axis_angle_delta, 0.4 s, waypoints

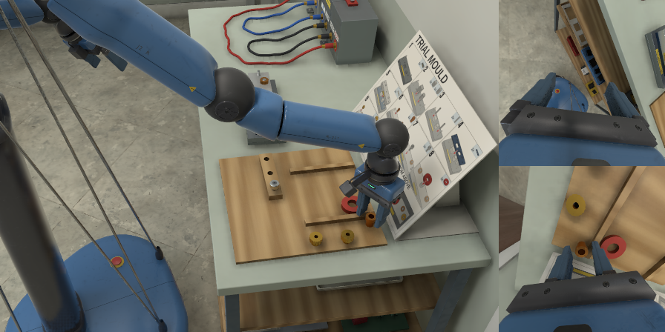R 603 -450 40, 0 0 -100, -34 94 0, 38. L 200 233 124, 49 7 -87, 55 -80 24, 94. Base. Camera 34 -1085 968, 29 66 -69, 92 -40 0

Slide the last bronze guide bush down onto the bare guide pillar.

right position: 0.0 0.0 0.0; rotation: 0.01 0.01 -1.00 0.5; gripper: 0.1
left position: 0.0 0.0 0.0
base: 0.0 0.0 0.0
